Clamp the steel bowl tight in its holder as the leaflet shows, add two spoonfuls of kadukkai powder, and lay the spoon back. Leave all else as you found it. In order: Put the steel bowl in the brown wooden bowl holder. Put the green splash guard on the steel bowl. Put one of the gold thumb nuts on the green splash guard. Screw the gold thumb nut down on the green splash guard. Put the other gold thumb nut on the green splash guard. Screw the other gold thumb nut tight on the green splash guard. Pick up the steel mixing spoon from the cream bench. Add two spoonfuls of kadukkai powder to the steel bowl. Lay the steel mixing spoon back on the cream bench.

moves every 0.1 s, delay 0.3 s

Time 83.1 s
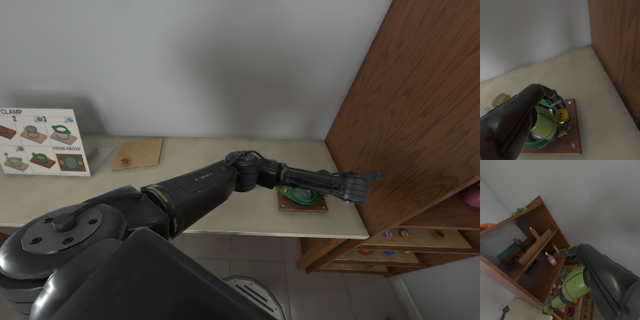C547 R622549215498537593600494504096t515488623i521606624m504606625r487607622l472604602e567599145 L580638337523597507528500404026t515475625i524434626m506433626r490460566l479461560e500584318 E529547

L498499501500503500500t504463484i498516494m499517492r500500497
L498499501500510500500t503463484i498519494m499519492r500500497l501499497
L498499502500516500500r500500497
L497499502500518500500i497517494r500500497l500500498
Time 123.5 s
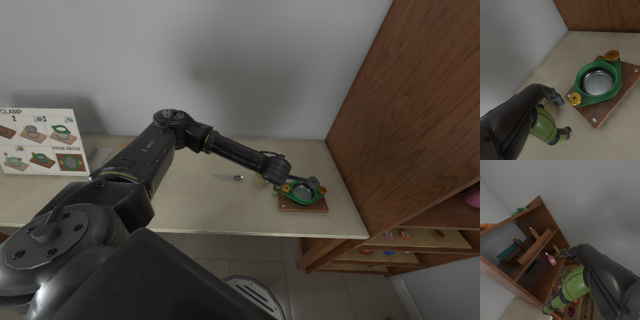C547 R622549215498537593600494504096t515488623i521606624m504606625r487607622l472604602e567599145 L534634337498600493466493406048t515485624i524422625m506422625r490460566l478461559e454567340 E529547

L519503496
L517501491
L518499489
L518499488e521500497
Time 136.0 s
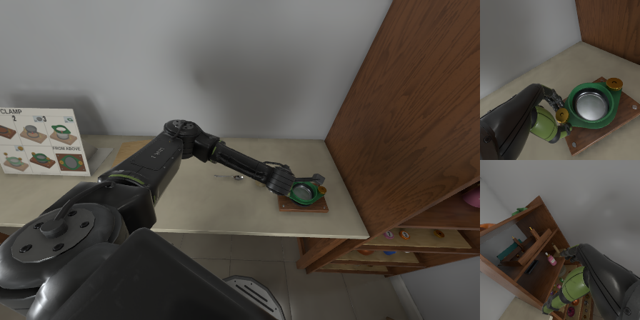C547 R622549215498537593600494504096t515488623i521606624m504606625r487607622l472604602e567599145 L545638338524597498494500400035t517479624i523429625m506429625r490460560l478461553e461576337 E529547

L499500499500483500500r500500502l501500502
L499499500500490500500r500500502
Lr500500502l501500502
hold
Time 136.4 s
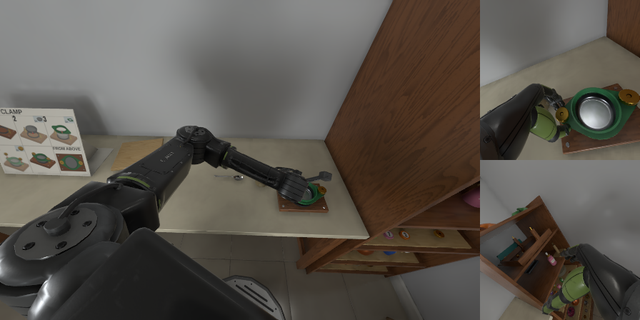C547 R622549215498537593600494504096t515488623i521606624m504606625r487607622l472604602e567599145 L545638338524597505522500403036t515479625i524428625m506428625r490460564l478461557e469579335 E529547

L499500500500500500500
Lt500493499i500504500m500505500
Lt500488499i500510500m500511500
Lt500492500i500510501
Lt500501500i500499500m500500499
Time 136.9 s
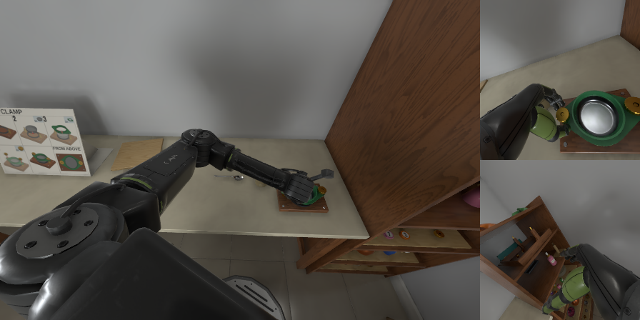C547 R622549215498537593600494504096t515488623i521606624m504606625r487607622l472604602e567599145 L545638338524597507528500404036t515479625i524428625m506428625r490460566l479461559e469580335 E529547

L500499499500500500500t501485496i499505498m500506497r500500499l500500499
L500500499t503470488i498512495m500513494r500500497l500500497
L499499500500501500500t505462482i497519493m499519491
L499499501500508500500t505464483r500500497l501500497
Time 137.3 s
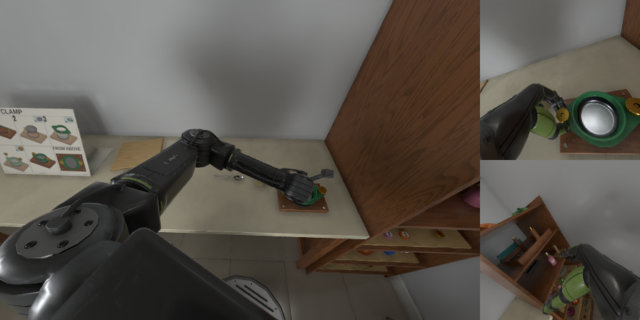C547 R622549215498537593600494504096t515488623i521606624m504606625r487607622l472604602e567599145 L545638338524597507528500404027t515474625i524432626m506433625r490460566l479461559e470580335 E529547

L499499502500515500500t505464483i497521493m499521491r500500497e487490506
L498498502500518500500l501499498
L499498502500519500500t504463483m501519492r500500497l500500498
L500499501500519499500
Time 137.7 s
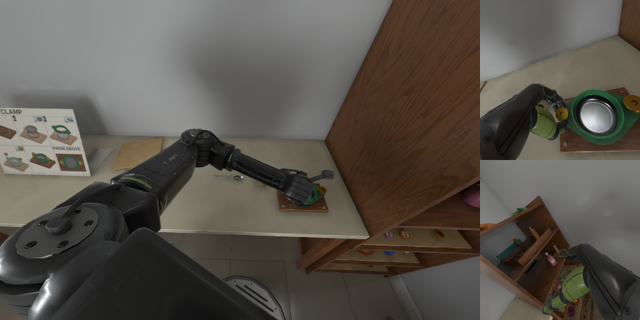C547 R622549215498537593600494504096t515488623i521606624m504606625r487607622l472604602e567599145 L545638338523597505520500402022t515470624i524433625m505433624r490460562l479461556e467578336 E529547

L500498501500519499500t500462482i497519493m501517493r500499497l500500498
L501498501500519500500
L501498501500519500500e485490503
L501498501500519499500t497462482m500516493r500499498l500499499
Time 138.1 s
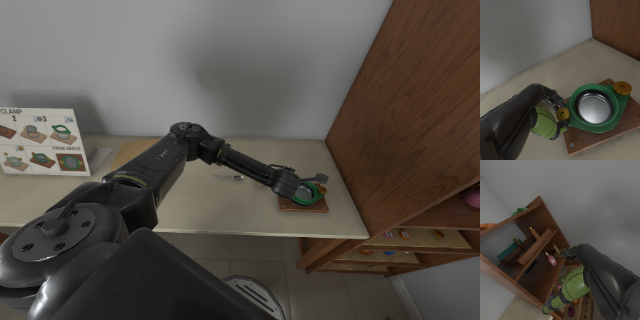C547 R622548215498537593600494504096t515488623i521606624m504606625r487607622l472604602e567599145 L545638338524597498493500400022t520471624i524433625m505436624r490460559l479461554e459575338 E529547

L501498500500519499500
L501498500500520499500
L502498500499520500500t496462482r499499499l500499499
L502498500499519500500e492489502
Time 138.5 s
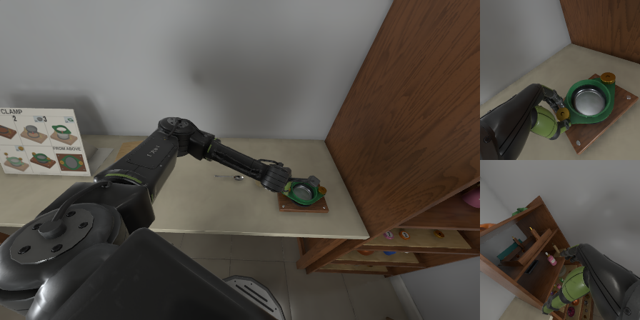C547 R622549215498537593600494504096t515488623i521606624m504606625r487607622l472604602e567599145 L545638338523597492467500406022t520472624i524434625m505436624r490459557l479460552e453572339 E529547

L502499500500518500500
L501499499500512499500
Lt493461482m501513495r500499500
hold
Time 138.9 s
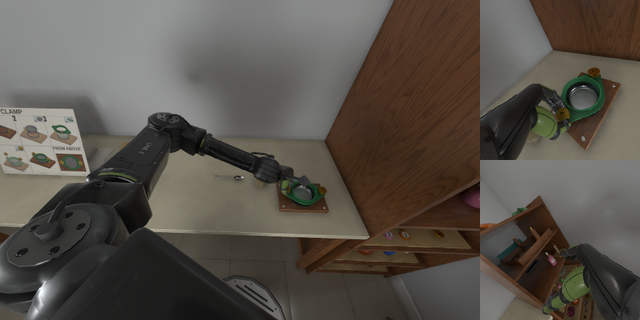C547 R622549215498537593600494504096t515488623i521606624m504606625r487607622l472604602e567599145 L545638338520597487445500417022t520472624i524434625m505436624r490458556l478459551e450569339 E529547

Lt491461482
L502498498t497470488i499514495m500510496
Lt496489497i500505499m500504499
L502497498t500501500i500499500m500499500
L502496498t499503500i500497500m500497500
L502494497t499504500i500495500m500495500
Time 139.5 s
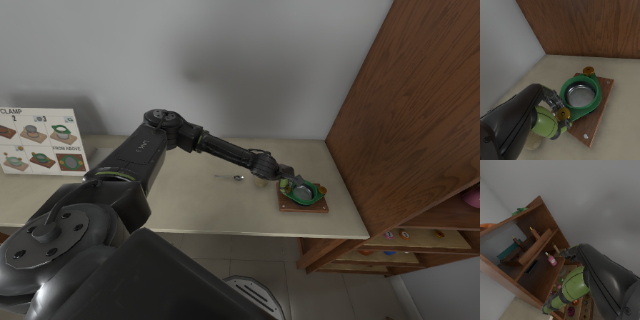C547 R622549215498537593600494504096t515488623i521606624m504606625r487607622l472604602e567599145 L545638339519597485437500422022t523472624i523434625m505438624r490457556l478459551e448567339 E529547

L501486498t496513499i500484500m501485500r500502503l500501504
L499479500t494511500i501485501m502484501r500504505l500501503e499485502
L496476502t495506500i500495501m502490501r500501505l501502506
L494478503t496501500i500502500m501498500r500500503l501500503
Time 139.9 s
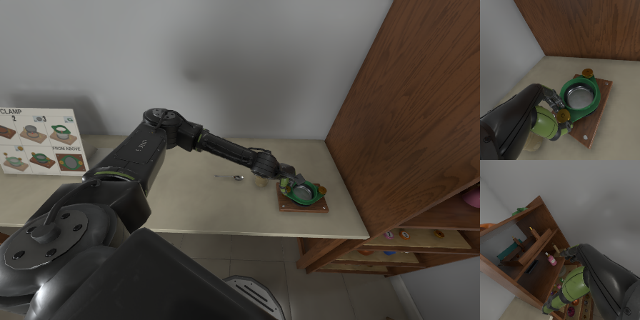C547 R622549215498537593600494504096t515488623i521606624m504606625r487607622l472604602e567599145 L546635338519597485436501423036t521479624i523426625m505430624r490458557l478459552e448566340 E529547

L496487503t498499500m500502500r500500502l500500503
L498495501r500500502l500500502
Lr500500502
Lr500500502
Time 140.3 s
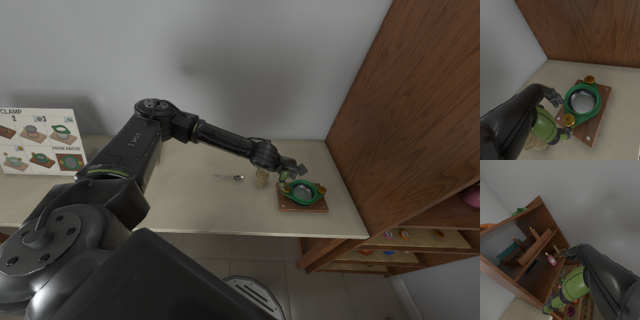C547 R622548215498537593600494504096t515488623i521606624m504606625r487607622l472604602e567599145 L544627339519597485436500423049t516485624i523421625m507421625r490459562l478460557e446560340 E529547

Lr500500502l501500501
Lt500503500i500496501m500505498
Lt499511501i497487502m499520488
Lt500520500i495482500m499532469
Lt500523498i494481498m500526459r500500501
Li494486497m501513468
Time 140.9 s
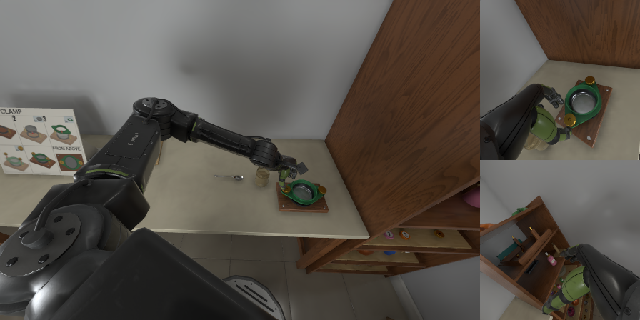C547 R622548215498537593600494504096t515488623i521606624m504606625r487607622l472604602e567599145 L544627339519597485436500423050t515487624i523419626m506425624r490459565l479460559e445560340 E529547

Li497492498m501501484
Lm500501492
Lt500501500
hold
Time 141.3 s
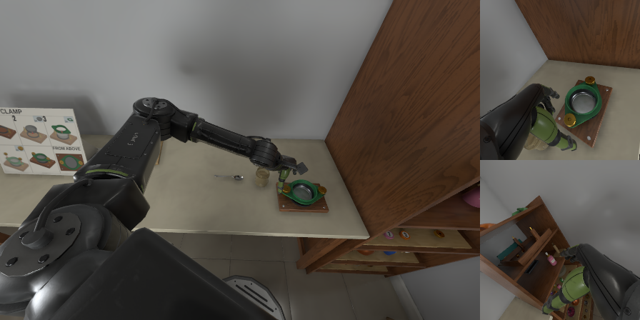C547 R622548215498537593600494504096t515488623i521606624m504606625r487607622l472604602e567599145 L544627339519597485436500423070t515510623i516396624m506456580r490460566l479460559e445560340 E529547

Lt500496501i500502501m500500499
L492499503500499501500t500484501i499511502
L481499508500497502500t500485500i499511502
L469498513501495502500t500488496i500513498
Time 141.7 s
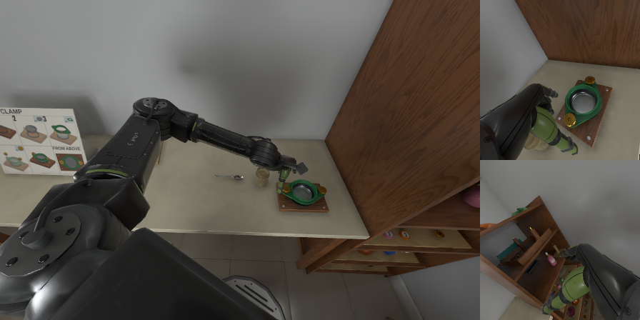C547 R622548215498537593600494504096t515488623i521606624m504606625r487607622l472604602e567599145 L544627339519597485436500423072t515512623i515394624m506457575r490460566l479460559e446560340 E529547

L460498516501493503500t500490490i500510493e468491495
Re500500500 L455497517501492504500t501489484i501511486
L453498517501492504500t501490487i501511485
L454497518502492504500t501488492i501510490
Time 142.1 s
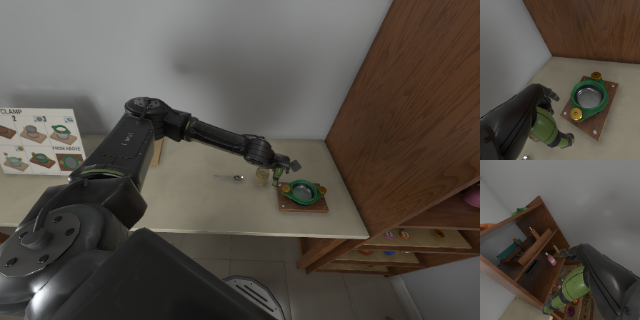C547 R622548215498537593600494504096t515488623i521606624m504606625r487607622l472604602e567599145 L535626343517598486441499419046t515494622i515411624m506457574r490460566l479460559e436558339 E529547

L453500518501492504500t501490497i501510496
L454498518501493504500t501489499i501509499
L454498518501492504500t500498499i501503498
L455502517501492504500t499506500i500501500
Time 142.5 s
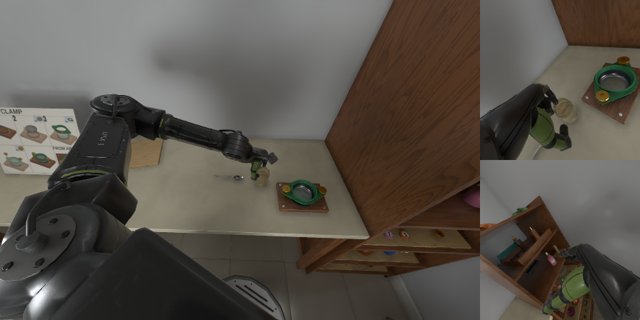C547 R622549215498537593600494504096t515488623i521606624m504606625r487607622l472604602e567599145 L515626351513599490451498413024t517480607i516425608m506457574r490460566l479460559e421556334 E529547

L456509517501491505500t500498500i500504500
L462521515502491505500t500496499i501509498m500500498r500500499l500500499e486503490
L470533512502491505500t500502500i500501500m500500499r500501500l500501500e496505497
L479541509501491504500t501498500i500501501m500500501
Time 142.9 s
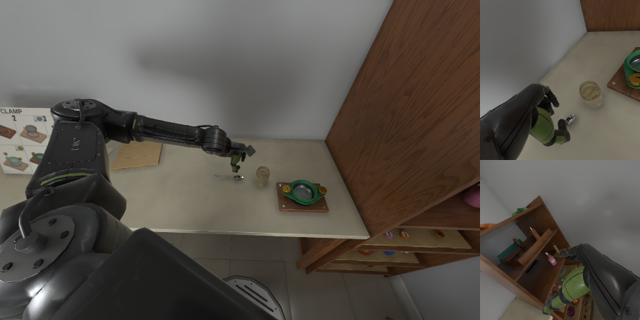C547 R622548215498537593600494504096t515488623i521606624m504606625r487607622l472604602e568599145 L496626359509599493462497408019t517477606i517431607m506457574r490460566l479460559e408556326 E529547

L486543506501492504500r500500501
L490537504502494503500
L493528503502495503500t500497499i501505498m500500499r500499499
L496516502t500501500i500500499m500499500r500499500
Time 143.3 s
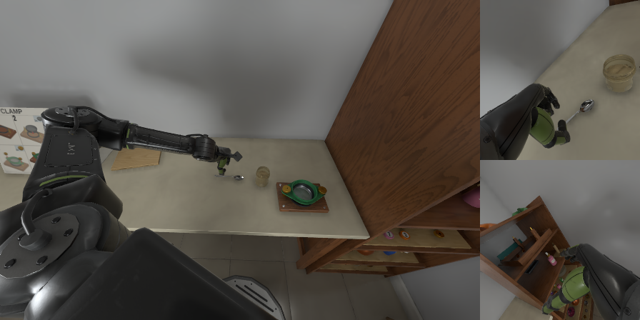C547 R622548215498537593600494504096t515488623i521606624m504606625r487607622l472604602e568599145 L484641364503600496475497403013t517474606i517435608m506457574r490460566l479461559e409560326 E529547

Lt500499500i500499500
L500500500500499500500m500500501
Lt500499500r500501500
L500500500500500500500
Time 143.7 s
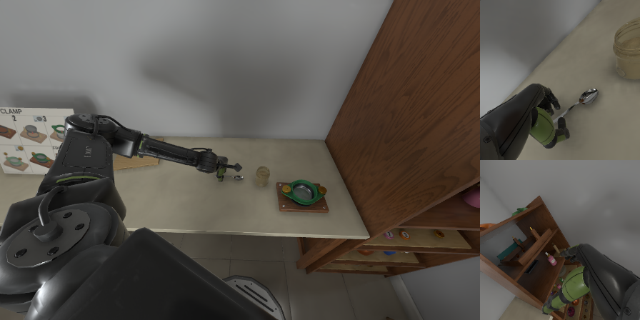C547 R622548215498537593600494504096t515488623i521606624m504606625r487607622l472604602e567599145 L481652365500600498481498402010t518471606i518437607m506456574r490459566l479461559e411564327 E529547

L501503499500500500500
L501509497500498500500
L501511498
L501509499
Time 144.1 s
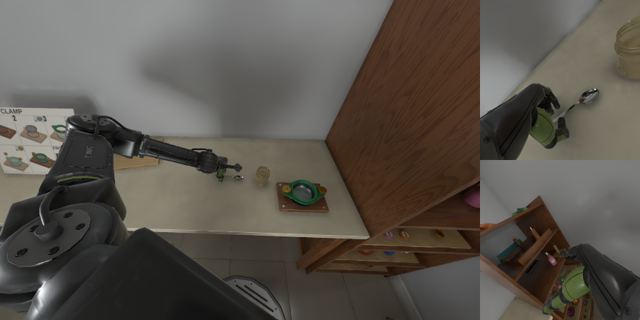C547 R622548215498537593600494504096t515488623i521606624m504606625r487607622l472604602e567599145 L481652365500600498481498402009t518470606i518435608m506457575r490460566l479461559e411564328 E529547

L501507500
L500505500
L499503500
hold
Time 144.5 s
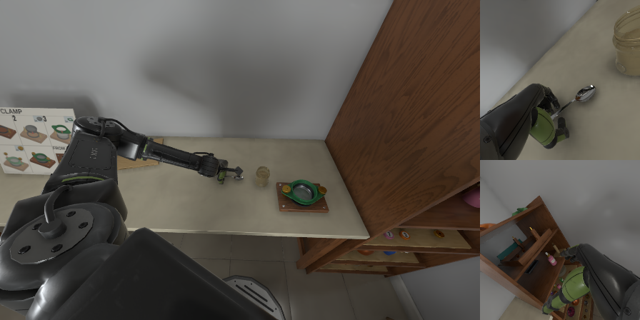C547 R622548215498537593600494504096t515488623i521606624m504606625r487607622l472604602e567599145 L481656364500600498483498401009t518470606i518435608m506457575r490460566l479461559e413566328 E529547

hold
Lt500495500i500504500
hold
Li500504500
L500500500i501504501
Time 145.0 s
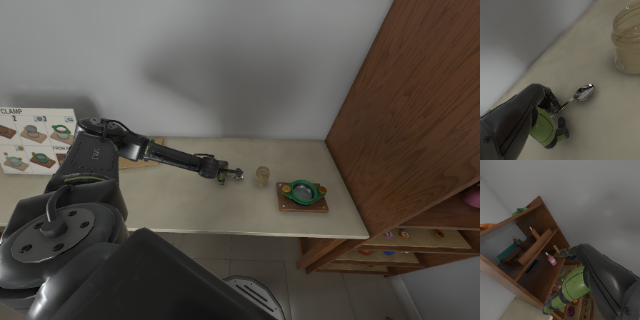C547 R622548215498537593600494504096t515488623i521606624m504606625r487607622l472604602e567599145 L481657364500600498483498401009t518470606i518436607m506457575r490460566l479461559e413567328 E529547

Lt500499500i501504501
Lt500499500i500504500
Lt500498500i500505500
Lt500497500i500505500
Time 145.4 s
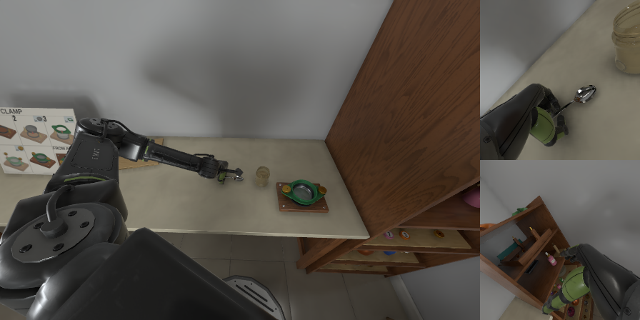C547 R622548215498537593600494504096t515488623i521606624m504606625r487607622l472604602e567599145 L481657364500600498483498401001t518465606i519441608m506457574r490460566l479461559e413567328 E529547

Lt500499500i500500501
Lt500498498i500502498m500500499
Lt501494496i501506496m500500497r500500497l500499498
Lt501490494i502510494l501500497
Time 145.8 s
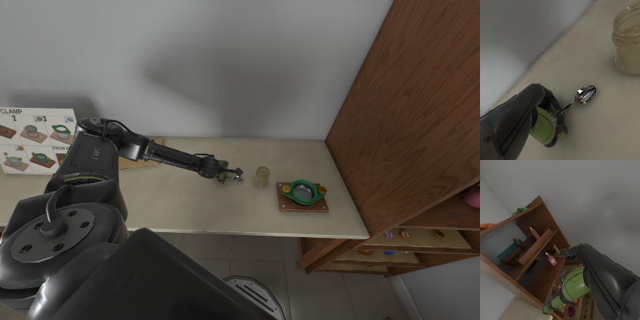C547 R622548215498537593600494504096t515488623i521606624m504606625r487607622l472604602e567599145 L481657364500600498483498401000t518464607i519445608m506457574r490460566l479461559e413567328 E529547

Lm500500497r500500497l501499497
Lt501491495i501508496m500500497r500500497l501499498
Lt501491496m500500497r500500497l501500498
Li501507497m500500497r500500497l500500498
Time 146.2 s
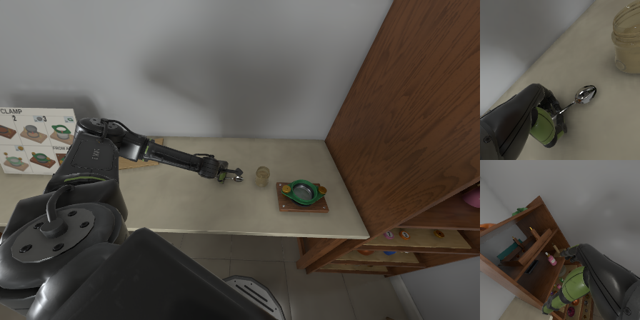C547 R622548215498537593600494504096t515488623i521606624m504606625r487607622l472604602e567599145 L481657364500600498483498401000t518461604i519448605m506457571r490460563l479461557e413567328 E529547

Li502508496m500500497r500500497l500500498
Lt502491496m500500497l500500498
hold
Li502509496m500499497r500499498l500499498
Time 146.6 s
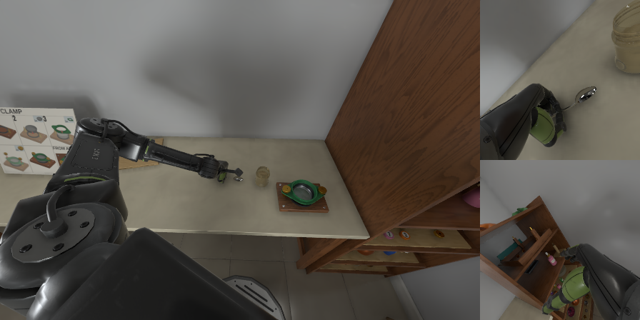C547 R622548215498537593600494504096t515488623i521606624m504606625r487607622l472604602e567599145 L481657364500600498483498401000t517460605i519448606m506457568r490460560l479460554e413567328 E529547

hold
hold
Lt502490494m500499499r499499499l500499499
hold
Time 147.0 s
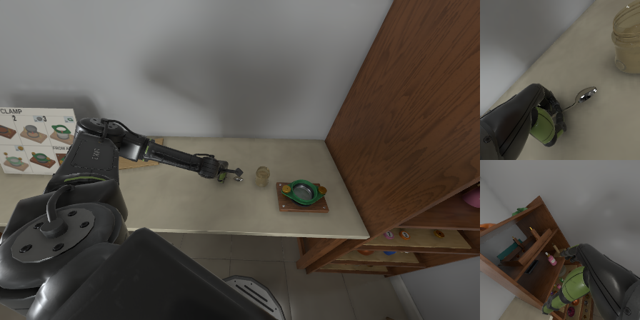C547 R622548215498537593600494504096t515488623i521606624m504606625r487607622l472604602e568599145 L481657364500600498483498401000t517460605i519448607m506456564r490460558l479460552e413567328 E529547

hold
Lr500498499
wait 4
L500501500
L501501500
hold
hold
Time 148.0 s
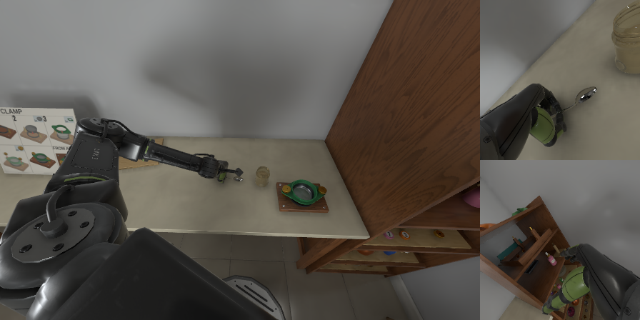C547 R622548215498537593600494504096t515488623i521606624m504606625r487607622l472604602e567599145 L481657364500600498483498401000t518461605i519449607m506455563r490457556l478458550e413567328 E529547

L500488499500501501500
L500476499502503501500e494488498
L501467500507507502500
L501465498510511503500
L501464498512513504500
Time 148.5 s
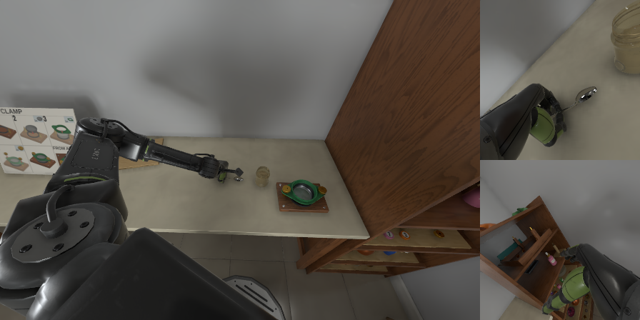C547 R622548215498537593600494504096t515488623i521606624m504606625r487607622l472604602e567599145 L481654364499600498482498402000t518461605i519449607m506455563r490457556l478458550e412564328 E529547

L500464498512513505500
L501465498513513504500
L502468498513514504500
L504473498512514504500
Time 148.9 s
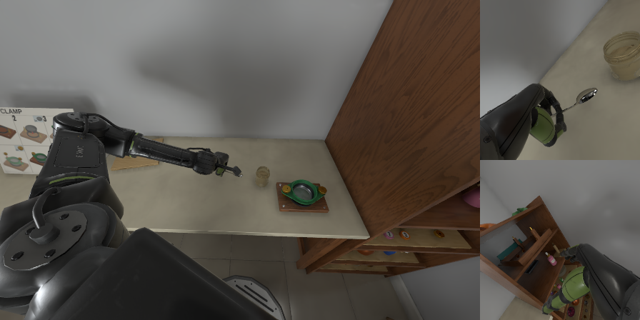C547 R622548215498537593600494504096t515488623i521606624m504606625r487607622l472604602e568599145 L482639364495599514466512407000t518461605i519449607m506455563r490457556l478458550e406560324 E529547

L506478497512514504500
L509485497513513504500e499496499
L512490496513513505500e500499501
L514493496512514505500e502501502
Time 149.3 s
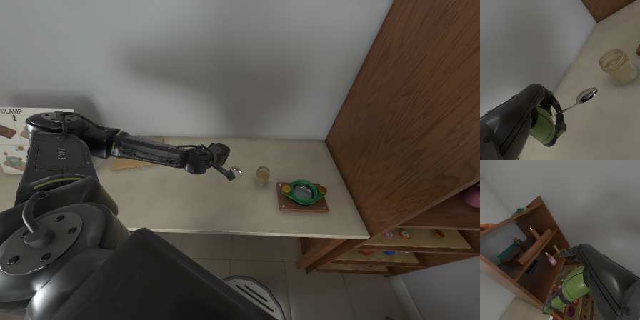C547 R622548215498537593600494504096t515488623i521606624m504606625r487607622l472604602e568599145 L483626364494594534447526419000t518461605i519449607m506455563r490457556l478458550e400558320 E529547

L514497496512514504500
L514497496513514504500
L513497495512513504500
L513497496512513504500
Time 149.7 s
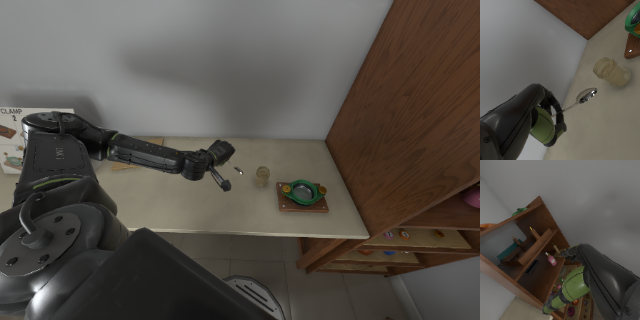C547 R622548215498537593600494504096t515488623i521606624m504606625r487607622l472604602e568599145 L488621362497586552430535438000t518461605i519449607m506455563r490457556l478458550e401558321 E529547

L513497496513514504500
L513497496513514504500
L514497497512514504500
L514497497512514504500
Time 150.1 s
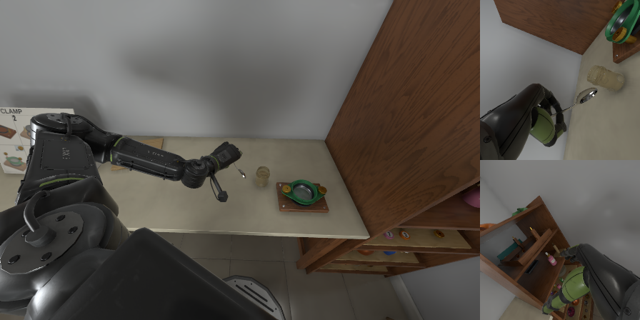C547 R622548215499537593600494504096t515488623i521606624m504606625r487607622l472604602e568599145 L494620361504574567418540460000t518461605i519449607m506455563r490457556l478458550e402560322 E529547

L513497497512514504500
L513497497513513504500
L513497497513513504500
L513497497512514504500e503498503
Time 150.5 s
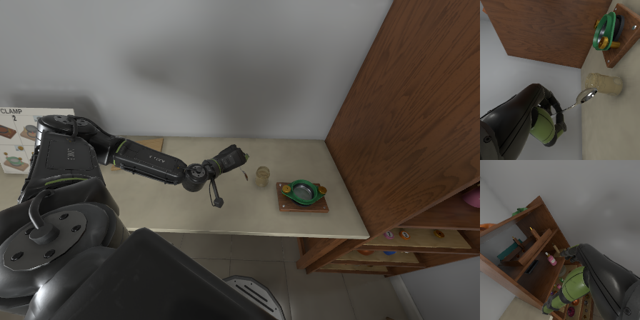C547 R622548215498537593600494504096t515488623i521606624m504606625r487607622l472604602e568599145 L499618360514563577410541483000t518461605i519449607m506455563r490457556l478458550e403561322 E529547

L512497497512514504500
L512497497512514504500
L513497497512514505500
L513496498513513504500
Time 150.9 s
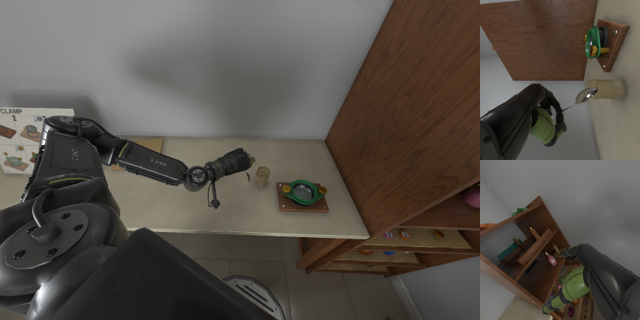C547 R622548215498537593600494504096t515488623i521606624m504606625r487607622l472604602e568599145 L506616359528547584407535512000t518461605i519449607m506455563r490457556l478458550e405561323 E529547

L513496498513513504500
L513497498512514504500t503490495i502509494
L513497499512514504500
L512497498513514504500
